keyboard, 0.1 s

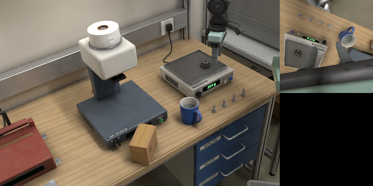R 239 679 1093, 0 100 -1, -42 -1 -91, 49. Camera 950, -6 60 79, 100 10 0

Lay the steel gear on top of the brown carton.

> f9 w23 e1
